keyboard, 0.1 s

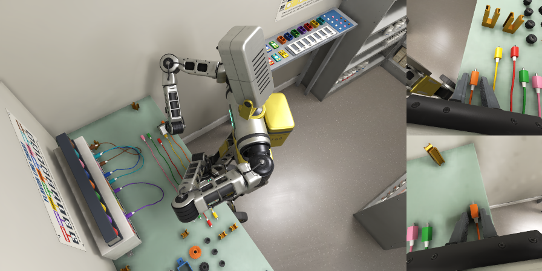R -146 1261 754, -36 76 53, 83 0 56, 25. L 112 1261 371, 35 77 -54, -83 0 -55, 25. Base. Camera 1277, 4 88 48, 100 -5 0

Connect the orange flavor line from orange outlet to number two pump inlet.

R> x25 L> x25
